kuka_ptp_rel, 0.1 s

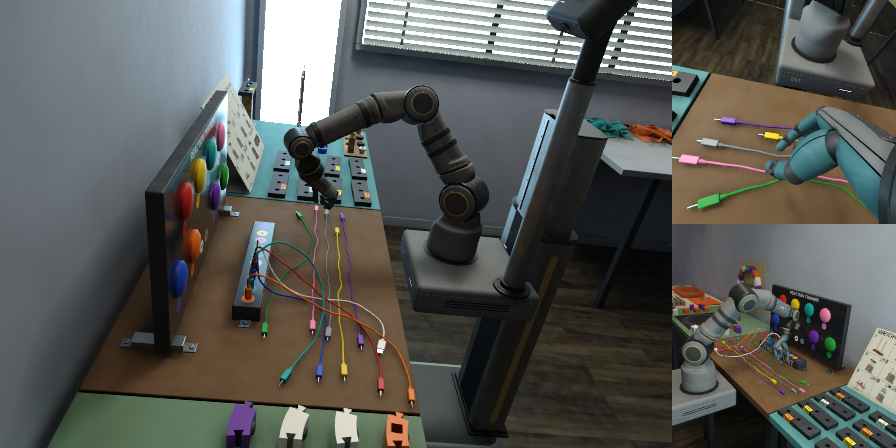R joints 37 34 46 93 -31 92 -130, 418 -79 95, 13 -50 -86, -89 33 -32, 8, tips 13 25 104, 13 54 105, 6 37 63. Torso joints 449. Base. Camera 473 1201 734, -7 -88 -48, -99 2 12

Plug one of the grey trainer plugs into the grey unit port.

PTP_REL {A1 -1.32, A2 1.51, A3 -1.40, A4 -0.35, A5 -2.58, A6 1.95, A7 -0.64}
GRIP(7.9)
